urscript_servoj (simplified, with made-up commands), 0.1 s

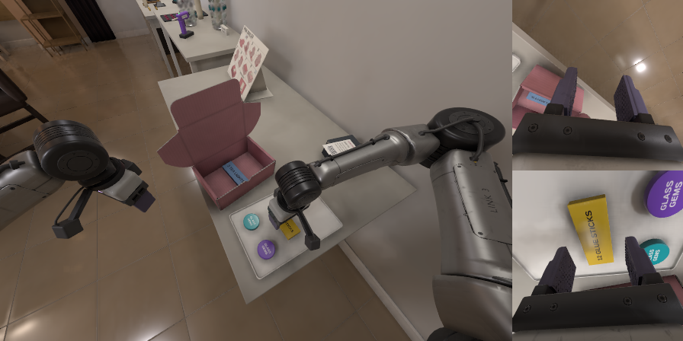R joints 98 48 -103 135 89 -81 78, 361 -171 62, 0 0 -100, -16 99 0, 65. L joints 92 40 -79 106 95 -101 24, 502 170 162, 0 0 -100, 68 73 0, 50. Torso joints 175. Base. Head -22 55. Camera 227 -27 534, 54 -22 -82, -37 -93 0
right: servoj([1.7092, 0.8323, -1.7907, 2.3604, 1.5552, -1.4223, 1.3607])
right: rq_move(78)
left: servoj([1.6029, 0.6957, -1.3800, 1.8490, 1.6529, -1.7641, 0.4102])
left: rq_move(120)
set_torso([0.175])
set_base([0.000, 0.000, 0.0000])
set_head([-0.3840, 0.9530])

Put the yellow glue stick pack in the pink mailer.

right: servoj([1.7073, 0.8307, -1.7913, 2.3597, 1.5536, -1.4211, 1.3611])
set_base([0.000, 0.000, -0.0002])
